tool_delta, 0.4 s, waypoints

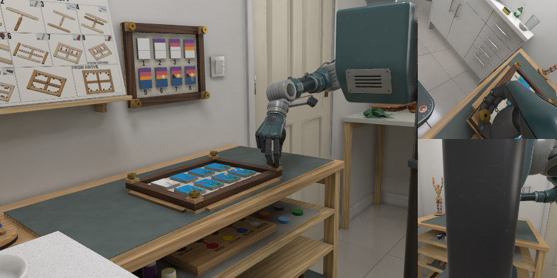R 187 291 1116, 0 100 1, -46 0 -89, 18, tips 14 30 124, 25 62 125, 6 63 125, -10 43 56, -22 42 51. Base. Camera 357, -1 19 98, 100 4 0

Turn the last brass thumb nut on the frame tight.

R501500500501500592485t505515496i498492497m500493497r500500500l501500500 B500500500
